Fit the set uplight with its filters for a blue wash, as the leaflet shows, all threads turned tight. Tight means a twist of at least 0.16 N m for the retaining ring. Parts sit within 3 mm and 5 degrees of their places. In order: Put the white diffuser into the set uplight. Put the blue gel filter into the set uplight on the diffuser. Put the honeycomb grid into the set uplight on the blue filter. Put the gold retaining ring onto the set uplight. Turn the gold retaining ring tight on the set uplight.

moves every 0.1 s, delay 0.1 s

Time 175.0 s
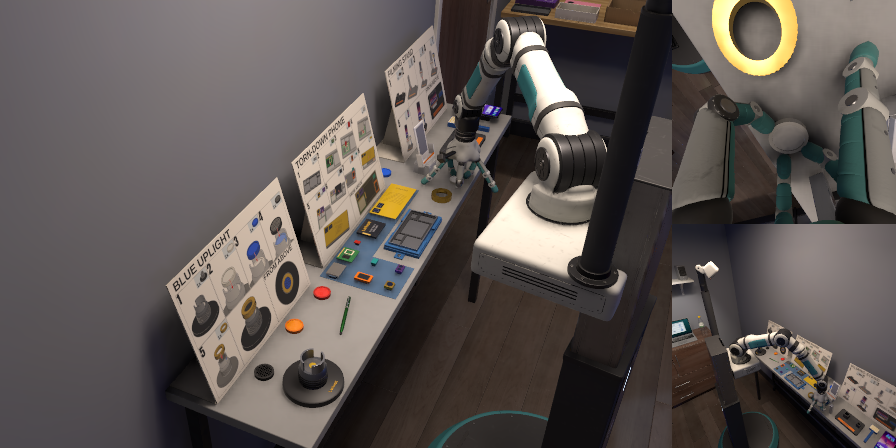C536 R593791709500600500522500598041t500470632i603466638m517523633r484521632l395466636e604654640

R494472495504501500500l502501501
R489473493507502501500l501500500
R484477490510503502500l502501501
R481481487512503504500
R480483486512503505500
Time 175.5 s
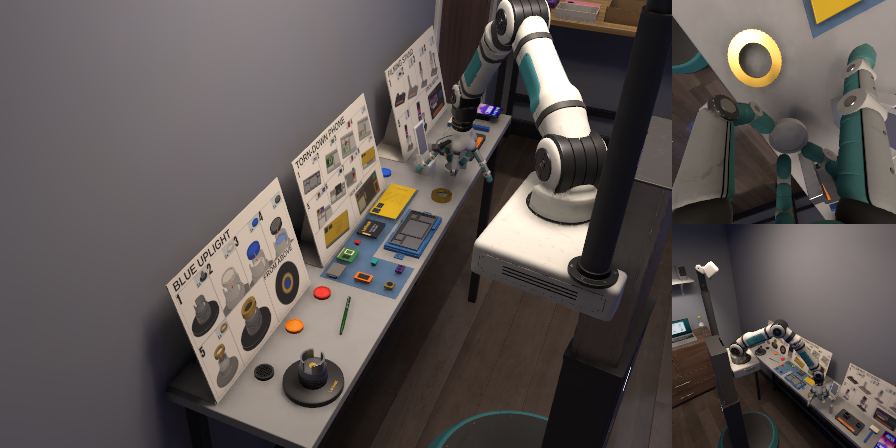C536 R587778706497599513525488596041t500470632i602467638m517523633r484521632l397467637e603640633

R479483486513502505500
R478484485514502506500
R476484483514503507500
R475483481515502508500
R472482477515502510500m499498499
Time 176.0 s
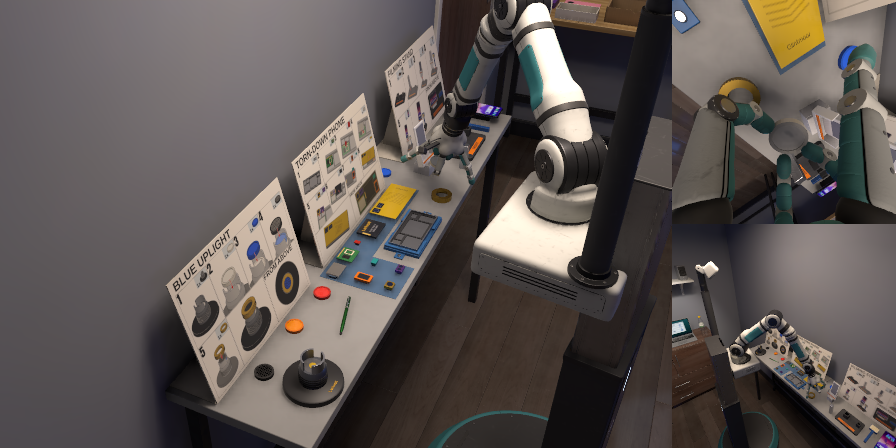C536 R574769699488591539533467589041t500470632i602467638m517523633r484521632l398467638e599627622

R469482473514502511500
R466482469512501512500
R466483466510501513500
R467484463508500514500
R468485461505499514500
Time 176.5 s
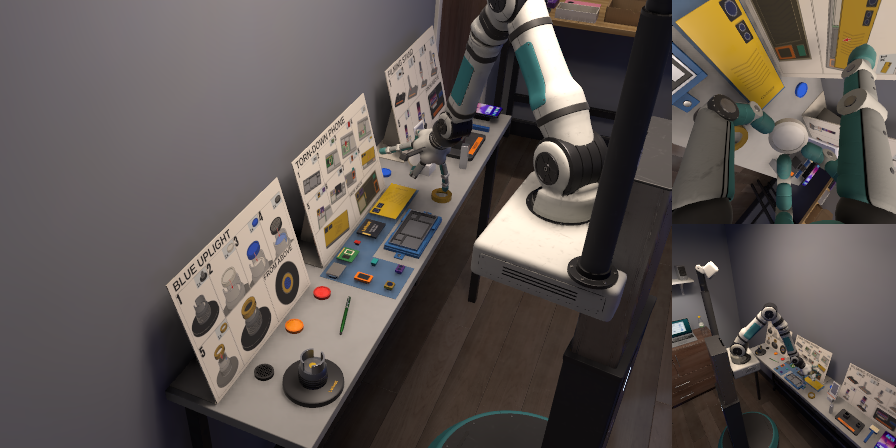C536 R555759683471575559544456578041t500470632i602467638m517523633r484521632l398467638e593619611

R468487460502499513500
R469489459499499512500
R470490459497499511500
R471492458496499511500
R472493457495498511500
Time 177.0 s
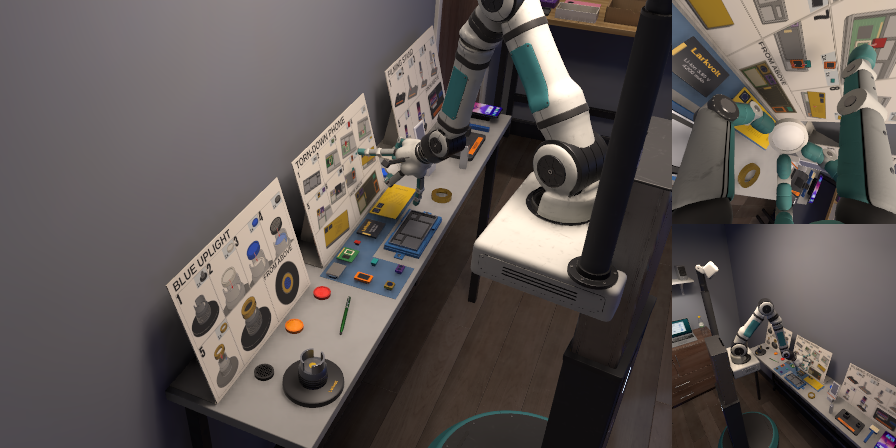C536 R537753661454567559553467578041t500470632i602467638m517523633r484521632l398467638e586614600

R473494456494498510500
R474495456492498509500
R474496455491497509500
R475496455491497508500
R476497454490497507500
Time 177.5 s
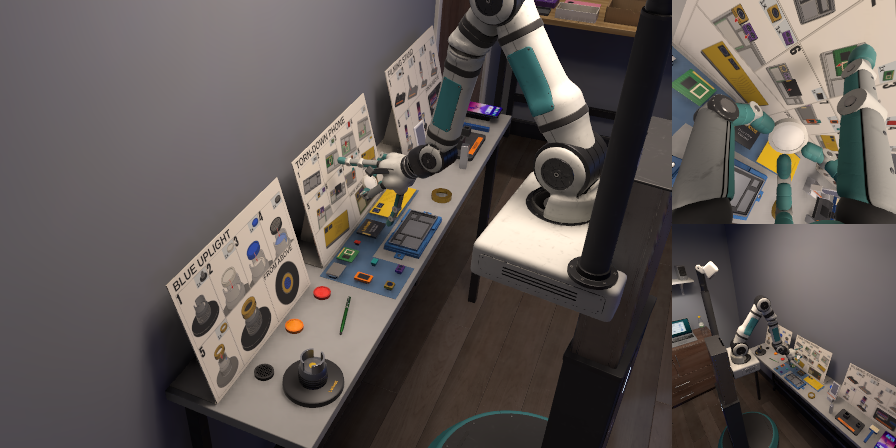C536 R521750636441565548554487583041t500470632i602467638m517523633r484521632l398467638e580612590

R477498454489498506500
R478499453488498506500
R480500453488497505500
R481501452488497503500
R482502452487498502500
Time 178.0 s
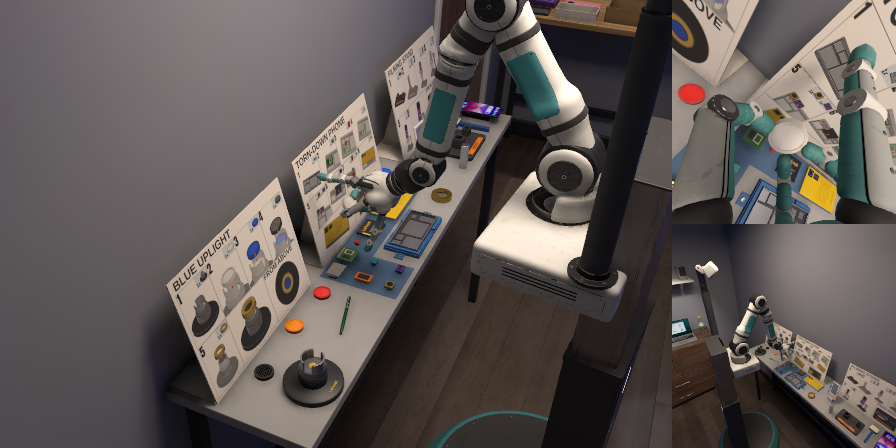C536 R508750609433567532551511585041t500470632i602467638m517523633r484521632l398467638e576610579

R483502452487498501500
R484503452488498499500
R485504451488498497500
R487505450487498495500
R489506450487498492500
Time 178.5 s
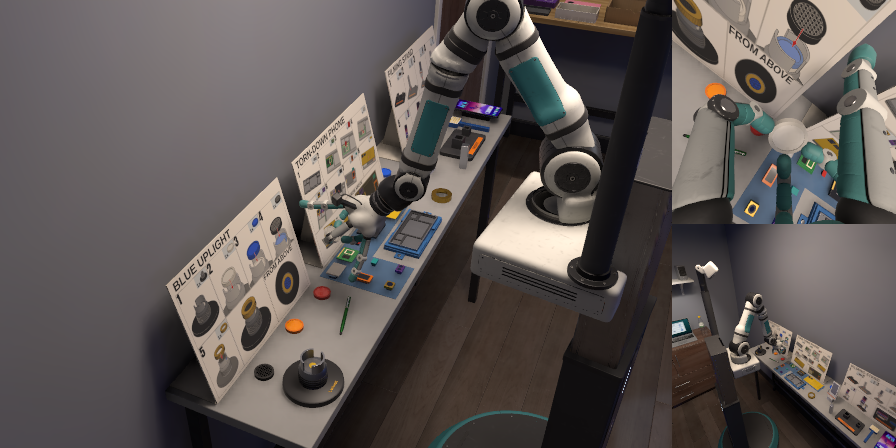C536 R498753581434574514550529582041t500470632i602467638m517523633r484521632l398467638e572610568

R490507450489499489500
R492507451490500486500
R494507451491500484500
R495508453493500483500
R496508455495500482500
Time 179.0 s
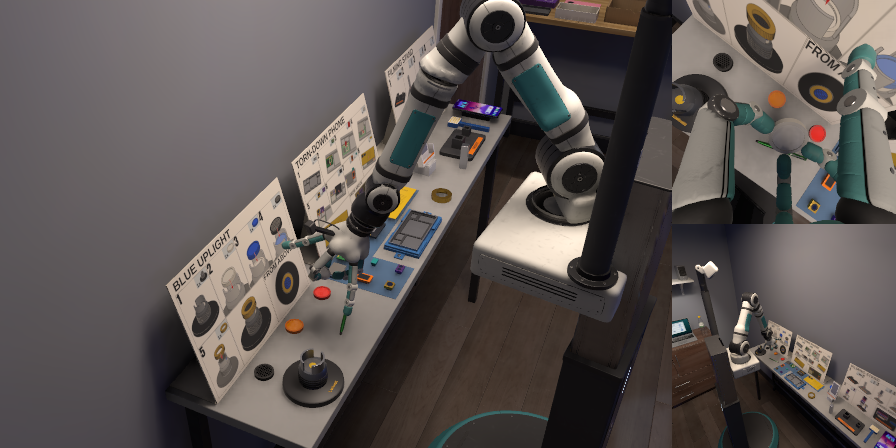C536 R493758553454589499558531576041t500470632i602467638m517523633r484521632l398467638e570611557

R498508455497500482500
R499507454500500482500
R500508456501501483500
R499508457501501485500
R499509458501500487500
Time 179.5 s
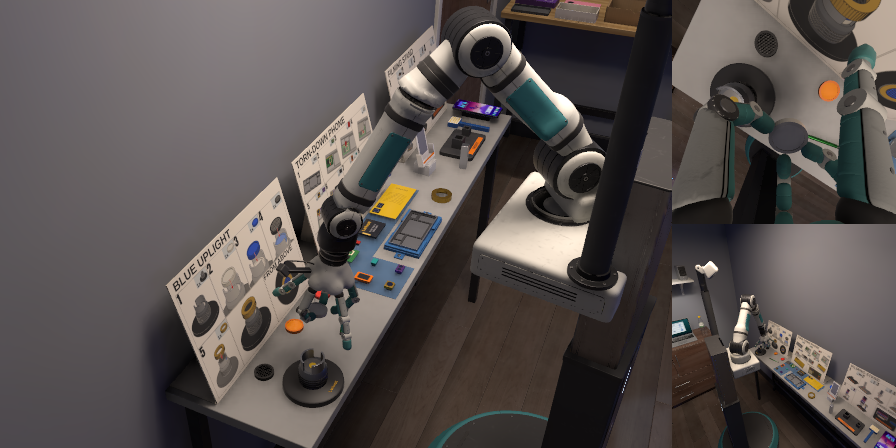C536 R493763529486599498566511574041t500470632i602467638m517523633r484521632l398467638e562618546

R499509460501498490500
R498509464501497493500
R497508472501497496500
R498506481500498499500
R499503489500498500500
